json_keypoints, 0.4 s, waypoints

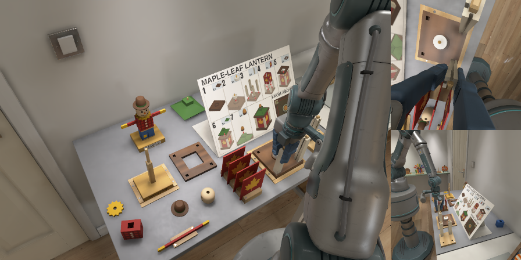R 318 -331 108, 0 0 -100, -99 12 0, 19. Base. Camera 39 240 852, 54 -41 -73, -61 -79 -1
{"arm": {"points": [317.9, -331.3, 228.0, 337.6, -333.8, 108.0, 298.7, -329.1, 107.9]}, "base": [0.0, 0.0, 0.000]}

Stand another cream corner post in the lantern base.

{"arm": {"points": [318.0, -331.3, 226.9, 345.1, -334.6, 106.9, 291.3, -328.1, 106.8]}, "base": [0.1, 0.2, 0.000]}
